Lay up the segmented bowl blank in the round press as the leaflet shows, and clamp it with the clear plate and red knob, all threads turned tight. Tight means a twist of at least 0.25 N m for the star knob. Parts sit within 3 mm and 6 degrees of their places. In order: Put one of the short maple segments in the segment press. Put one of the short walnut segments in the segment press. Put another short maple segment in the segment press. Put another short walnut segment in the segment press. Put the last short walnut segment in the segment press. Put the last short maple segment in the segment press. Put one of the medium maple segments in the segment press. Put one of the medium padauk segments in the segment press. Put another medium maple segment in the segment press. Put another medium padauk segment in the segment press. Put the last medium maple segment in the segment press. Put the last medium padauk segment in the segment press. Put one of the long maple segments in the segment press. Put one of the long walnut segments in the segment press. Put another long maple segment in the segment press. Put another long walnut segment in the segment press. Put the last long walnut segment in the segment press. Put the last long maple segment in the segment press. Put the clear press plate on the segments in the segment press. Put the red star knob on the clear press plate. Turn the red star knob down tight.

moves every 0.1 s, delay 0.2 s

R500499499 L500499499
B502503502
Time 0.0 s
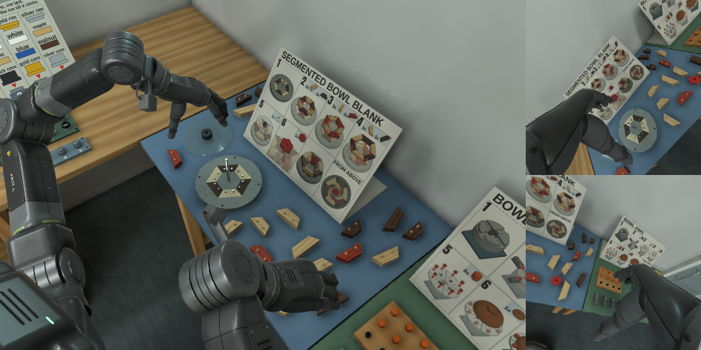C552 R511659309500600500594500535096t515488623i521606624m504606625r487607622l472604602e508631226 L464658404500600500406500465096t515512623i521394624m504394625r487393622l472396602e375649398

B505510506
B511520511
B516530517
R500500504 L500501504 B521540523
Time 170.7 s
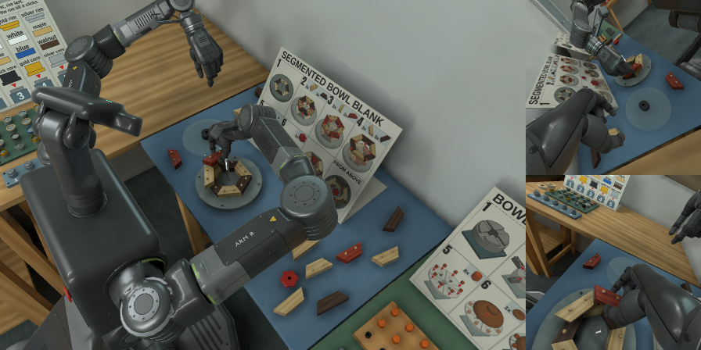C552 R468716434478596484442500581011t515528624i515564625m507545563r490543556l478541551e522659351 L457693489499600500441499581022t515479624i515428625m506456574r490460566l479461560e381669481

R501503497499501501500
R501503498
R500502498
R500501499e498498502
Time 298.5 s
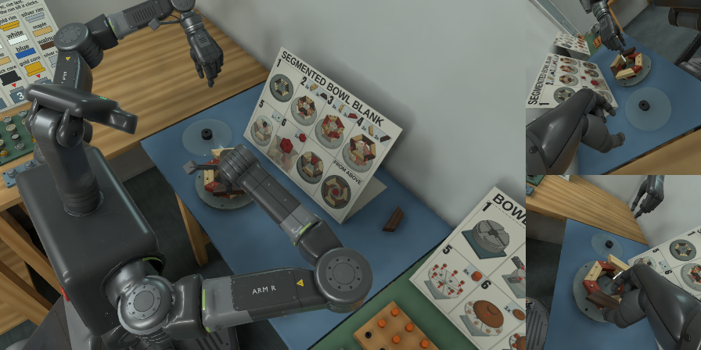C552 R477709405490600500490499600021t515522624i515572625m506543574r490540566l479539559e534666318 L458693489499600501442499581021t515479624i515427625m506456574r490460566l479461559e378659479

R528487475500491493500
R536496476500489491500
R538500477501489491500e497506464
R539502478501489491500
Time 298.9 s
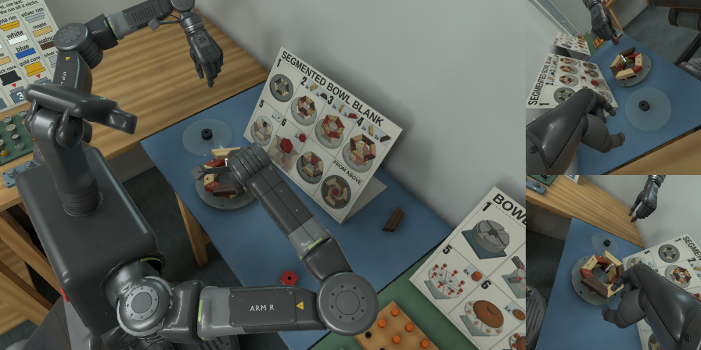C552 R486699395498600500481499598021t515522624i515572625m506543574r490540566l479539559e534662307 L458693488499600501442499581021t515479624i515427625m506456574r490460566l479461559e378658479

R539502479501489491500
R539502479502489490500
R539502479502489490500
R539501478503489490500
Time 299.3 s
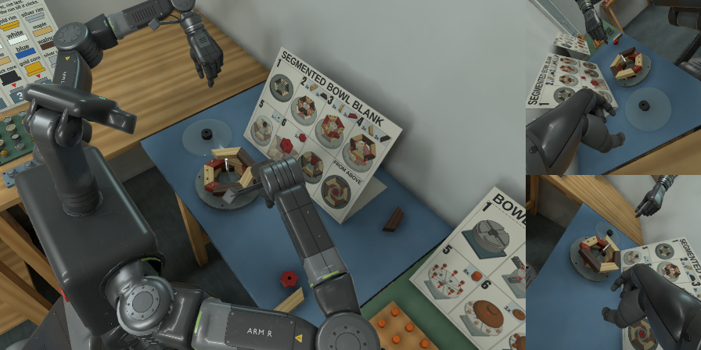C552 R504700387511599503466501594021t515522624i515572625m506543574r490540566l479539559e532666292 L458693489499600501442499581021t515479624i515427625m506456574r490460566l479461559e378658479

R539502478503489491500
R539501479503489491500
R540500479503489491500
R540500479504489491500e491503480
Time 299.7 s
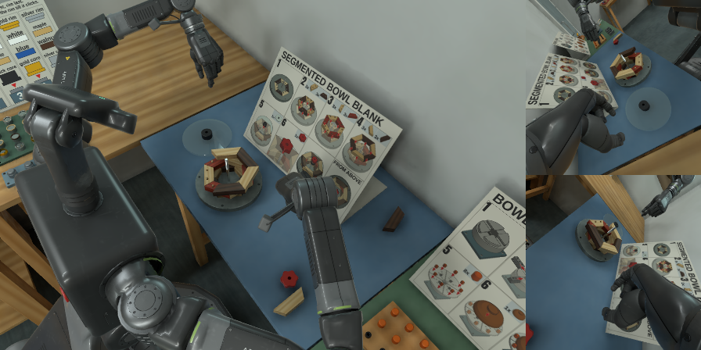C552 R521701378523597510451503587021t515522624i515572625m506543574r490540566l479539559e529670280 L458693488499600501442499581021t515479624i515427625m506456574r490460566l479461559e378658479

R540501479505489491500
R540502481505489492500
R541504485505490492500
R542506494504492493500
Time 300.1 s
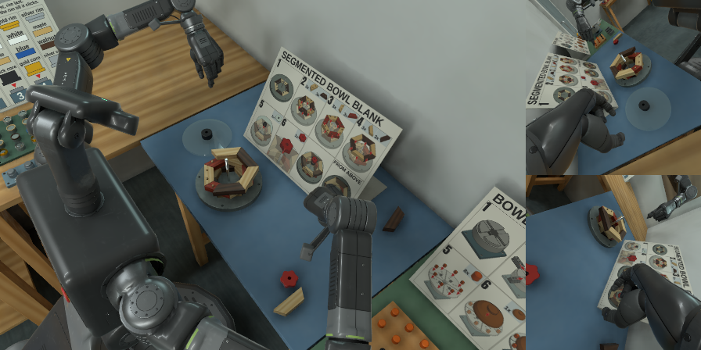C552 R538701371532592521439504579021t515522624i515572625m506543574r490540566l479539559e525672271 L458693489499600501442499581021t515479624i515427625m506456574r490460566l479461559e379659479

R541507504503493495500
R540509513502494496500
R538511518502496497500e512503527
R538512520502497497500
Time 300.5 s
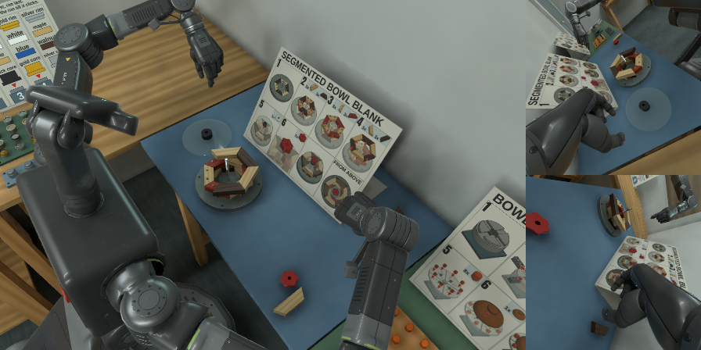C552 R556704370536588530430505571021t515522624i515572625m506543574r490540566l479539559e526675272 L458693488499600501442499581021t515479624i515427625m507456574r490460566l479461559e379659479

R538511520502497497500
R537513520502497497500
R535512520502497497500
R529513516502498497500
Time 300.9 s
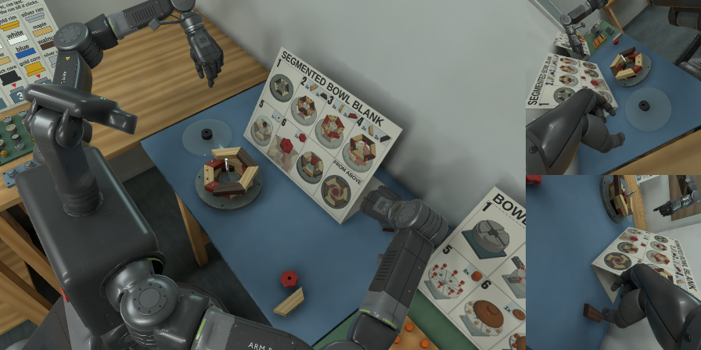C552 R573710379537586534426505568021t515522624i515572625m506543574r490540566l479539559e531677285 L458693488499600501442499581021t515479624i515427625m506456574r490460566l479461559e378658479

R524515512502498498500
R516516507501499498500e503504519
R509516505
R504514502
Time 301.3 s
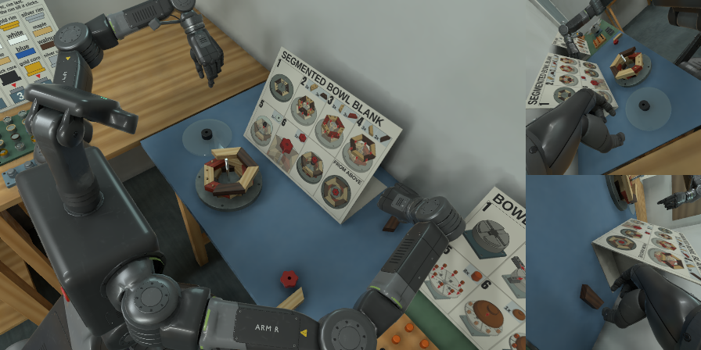C552 R585716386538584538424505565021t515522624i515572625m506543574r490540566l479539559e534680299 L458693489499600501442499581021t515479624i515427625m507456574r490460566l479461559e378658479

R500510501
R499505499
hold
hold
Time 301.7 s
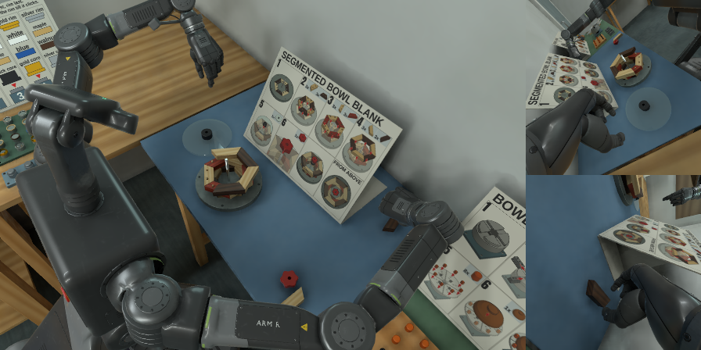C552 R586722387539584538424506565021t515522624i515572625m506543574r490540566l479539559e534682302 L458693488499600501442499581021t515479624i515427625m506456574r490460566l479461559e378658479

hold
hold
hold
R499498500
R499498501
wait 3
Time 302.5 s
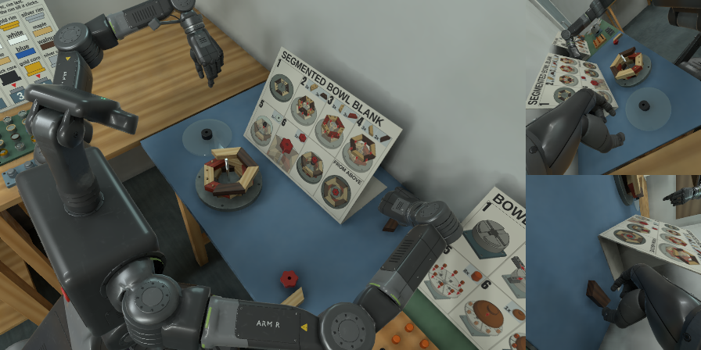C552 R586722387539584538424506565021t515522624i515572625m506543574r490540566l479539559e534683302 L458693488499600501442499581021t515479624i515427625m506456574r490460566l479461559e378658479

R499502499501499500500
R499505500
R500510501500499500500
R500512501
R499512500
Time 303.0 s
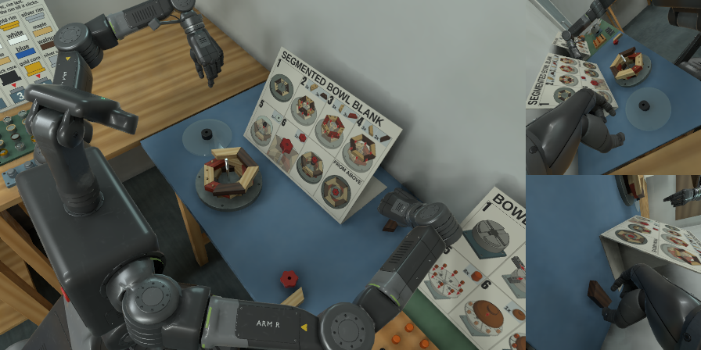C552 R586723387539584539424505564021t515522624i515572625m506543574r490540566l479539559e534683302 L458693488499600501442499581021t515479624i515427625m507456574r490460566l479461559e378658479

R499510499
R499507499
R499504499
R499501499
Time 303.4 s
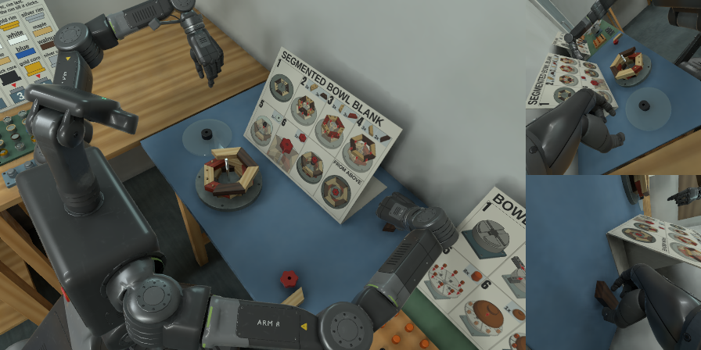C552 R586728388539584539423506564021t515522624i515572625m506543574r490540566l479539559e533686303 L458693489499600501442499581021t515479624i515427625m507456574r490460566l479461559e378658479

hold
R499499499
hold
Rt500503500i500497500
Rt500505500i500495500
hold
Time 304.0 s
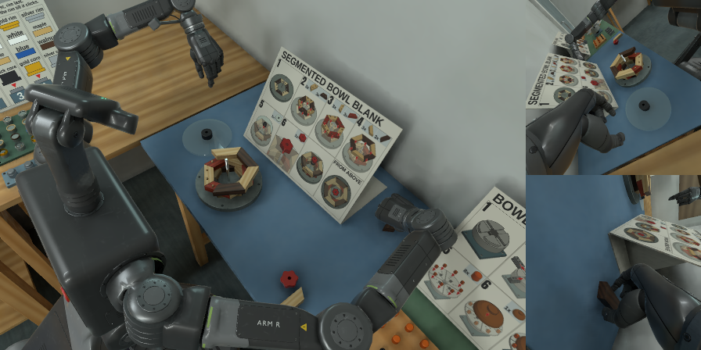C552 R586729388539584539423506564021t515522624i515572625m506543574r490540566l479539559e533686303 L458693488499600501442499581021t515479624i515427625m506456574r490460566l479461559e378658479

Rt500504500i500495500
Rt500504500i500495500
Rt500504500i500495500
Rt500502499i500497499
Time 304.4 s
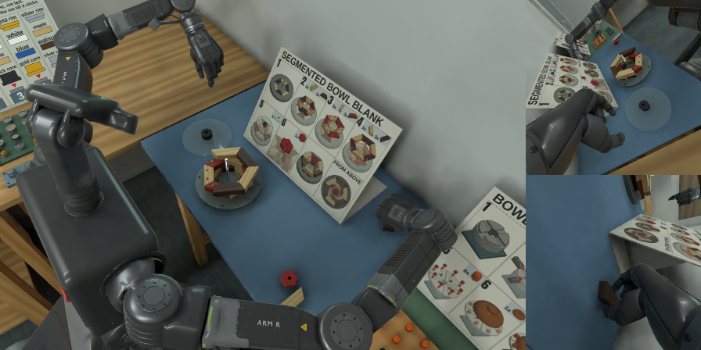C552 R586729388539584539423506564013t515527624i516567626m506543574r490540566l479539559e533686303 L458693488499600501442499581021t515479624i515427625m506456574r490460566l479461559e378658479

Rt501508498i501491497m500500498r500501498l500500498
Rt501514496i502486495m500500497r500500497
Rt501515496i502486496m500500497r500500497l501500497
Rt501516496i502486496m500500497r500500497
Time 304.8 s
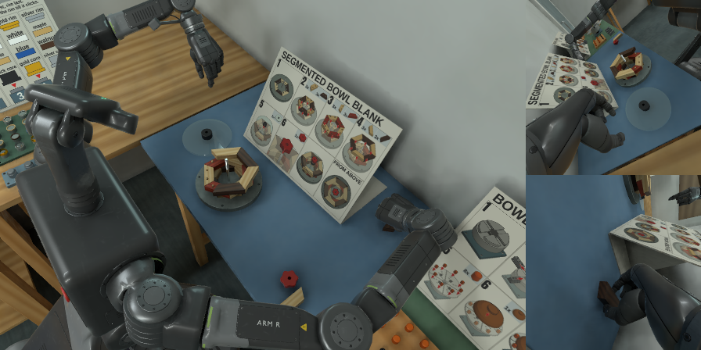C552 R586729388539584539423506564011t515528624i515564625m507543573r490540565l478539558e533686303 L458693488499600501442499581021t515479624i515427625m506456574r490460566l479461559e378658479

Rm500500497r500500497l501501498
Rm500500497r500500497l500500498
Rm500500497r500500497l500500498
hold
R499498499m500500497r500501497l500501498
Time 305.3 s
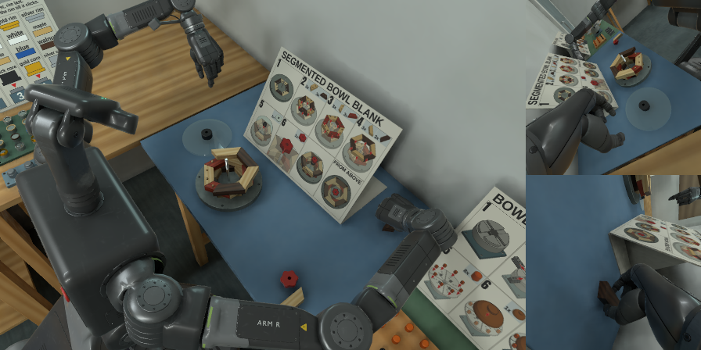C552 R586729388539584539423506564010t515529624i515565625m507543569r490540561l479540555e533686303 L458693488499600501442499581021t515479624i515427625m507456574r490460566l479461559e378658479

R498492498
R496485497m500500497l500501498
R493477495e500489490
R489473492m500501498r500501499l500501499
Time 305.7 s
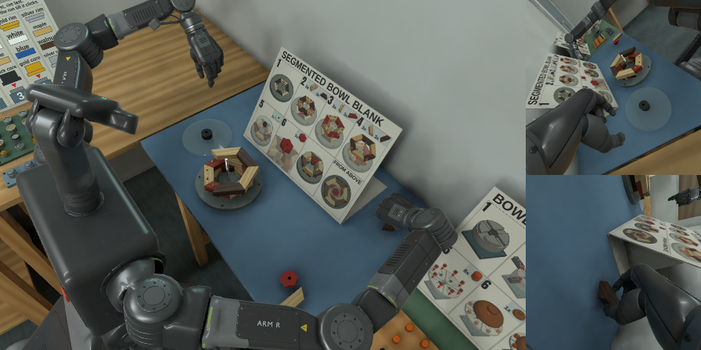C552 R586728388539584539423506564010t515529624i515565625m507544565r490541557l479541552e533686302 L458693489499600501442499581021t515479624i515427625m506456574r490460566l479461559e378658479

R479472488501499500500
R468475484501498500500
R463478481500498500500r499501499
R462480480500498500500e491491467
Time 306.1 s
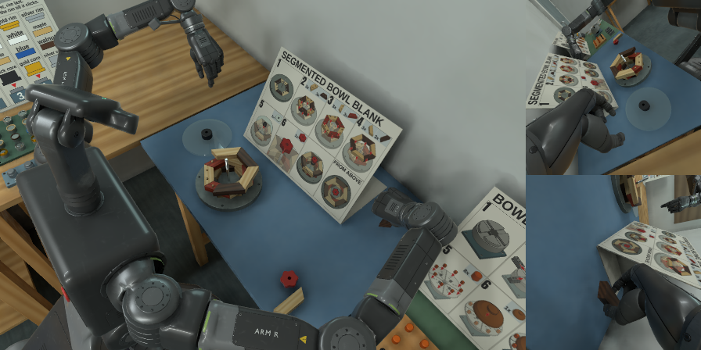C552 R579717384539583539423506563010t515529624i515565625m507544563r490542556l478542551e533682295 L458693489499600501442499581021t515479624i515427625m507456574r490460566l479461559e378659479

R461481481500497501500
R461482482
R460483485500498501500
R458483489500497501500
